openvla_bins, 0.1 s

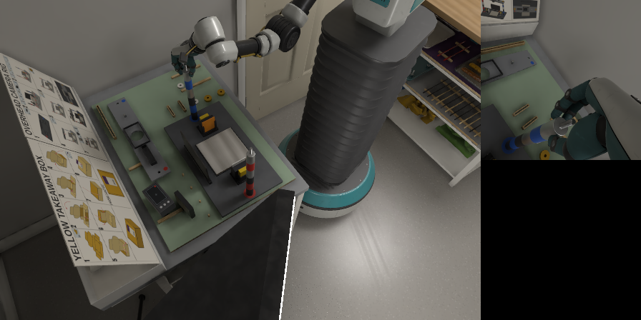R -181 -295 1211, 1 53 85, -83 -46 30, 19, tips 13 29 124, 24 63 125, 6 63 125, -10 43 56, -22 42 51. Base. Camera 1948, -1 -53 -85

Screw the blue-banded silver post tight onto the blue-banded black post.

128 129 128 126 108 96 62 128 126 128 128 130 128 128 130 128 128 128 128 128 128 128 128 128 128
